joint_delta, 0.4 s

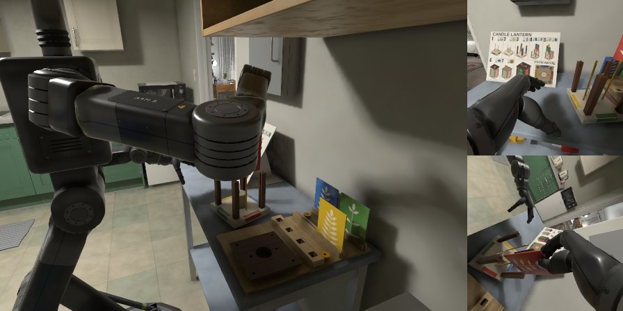R joints 77 49 -72 109 103 -56 -55, 443 -88 313, 35 17 -92, -21 97 10, 0, tips 16 41 125, 24 54 125, 7 53 126, -10 43 56, -22 42 51. L joints -30 19 -10 130 -4 -31 61, 339 154 111, 46 -52 -71, -88 -39 -29, 96, tips 15 12 123, 21 -106 124, 4 -106 125, -13 -107 122, -28 -104 102. Torso joints 396. Base. Camera 94 -794 540, 38 86 -35, 91 -42 -2

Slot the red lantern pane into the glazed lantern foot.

R497497498498494494469500t502518493i498493497m499490495r500500500l501499500 B500500500
